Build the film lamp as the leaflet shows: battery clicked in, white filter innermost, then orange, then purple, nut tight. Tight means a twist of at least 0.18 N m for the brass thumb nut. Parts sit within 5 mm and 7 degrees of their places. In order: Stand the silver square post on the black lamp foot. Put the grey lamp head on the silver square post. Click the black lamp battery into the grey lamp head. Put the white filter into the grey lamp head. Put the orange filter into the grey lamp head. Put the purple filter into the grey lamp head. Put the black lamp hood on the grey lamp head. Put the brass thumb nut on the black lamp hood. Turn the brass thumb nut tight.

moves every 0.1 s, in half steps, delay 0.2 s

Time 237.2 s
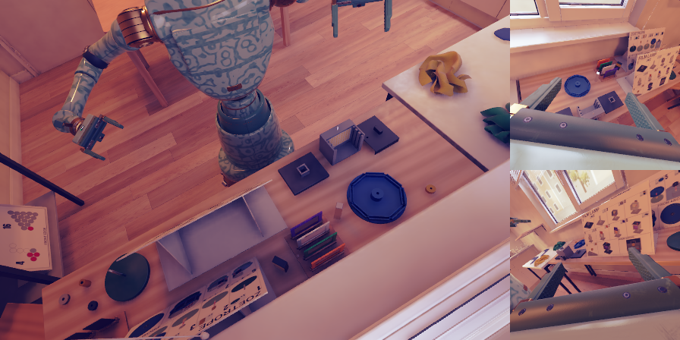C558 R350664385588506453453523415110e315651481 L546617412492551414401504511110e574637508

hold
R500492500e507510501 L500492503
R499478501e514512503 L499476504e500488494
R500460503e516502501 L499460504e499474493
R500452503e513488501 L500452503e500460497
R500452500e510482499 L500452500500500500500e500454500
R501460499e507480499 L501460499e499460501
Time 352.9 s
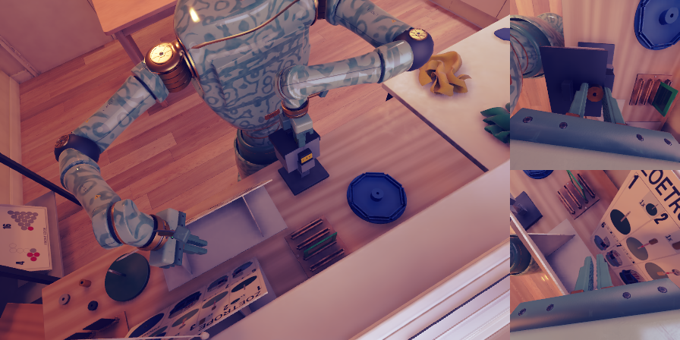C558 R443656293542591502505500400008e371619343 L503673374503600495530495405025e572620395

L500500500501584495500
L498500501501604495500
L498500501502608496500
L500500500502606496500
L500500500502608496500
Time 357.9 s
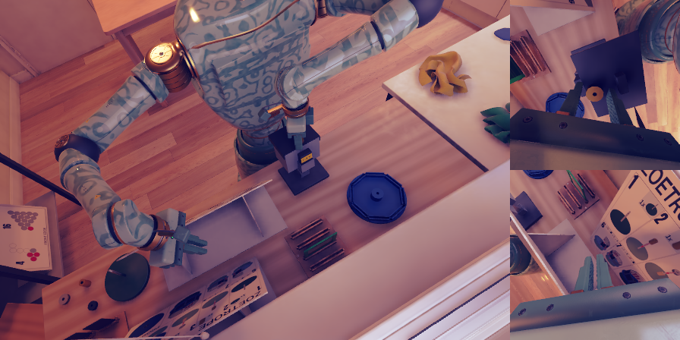C558 R443656293542591502505500400008e371619343 L503673374503600495499505600042e567593396

L501500502497394506500
L501500502499392505500
L499500503499394505500e508532498
L498498501496394505500
L500500500496394505500
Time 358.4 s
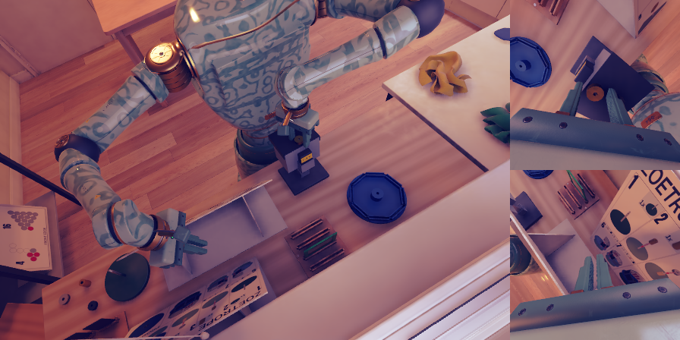C558 R443656293542591502505500400008e371619343 L504673374503600495416505555042e569599395

L501500502496392505500
L501500502497394506500
L500498500497394506500
L500498500497392506500
L498500501498394504500
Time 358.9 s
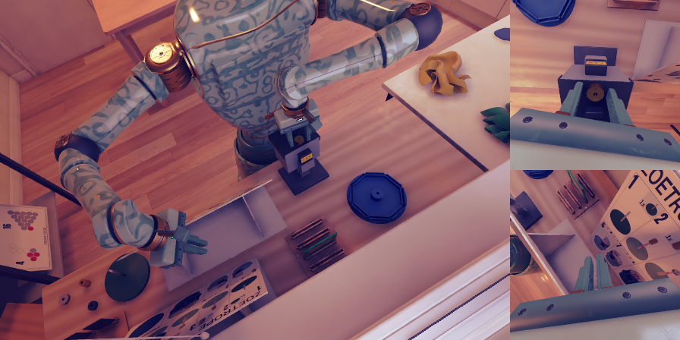C558 R443656293542591502505500400008e371619343 L503673374503600495408501462042e571607395

L499500503498394504500
L499500503497392506500
L501500502497392506500
L500500500499400505500
L500500500499436503500
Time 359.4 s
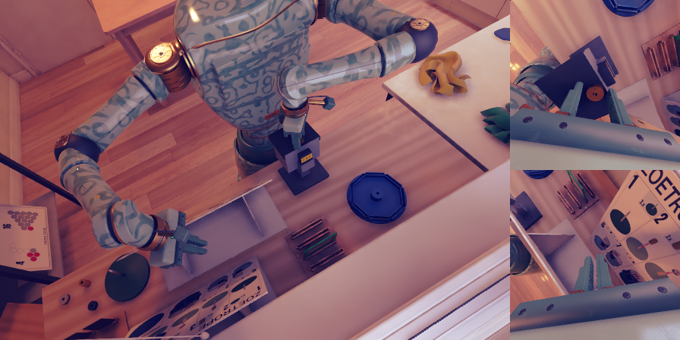C558 R443656293542591502505500400008e371619343 L503673374503600495481495402042e572615395

hold
hold
hold
L498498501500500500460
L498498501500500500460
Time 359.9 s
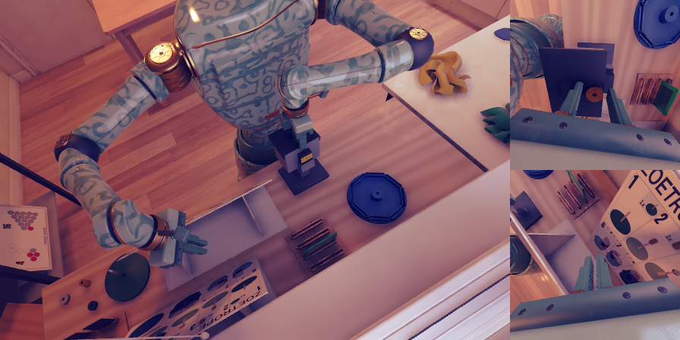C558 R443656293542591502505500400008e371619343 L503673374503600495528495404042e572620395

L500498500500500500460
hold
L501500502499524498500
L500500500501566497500
L500500500501596495500
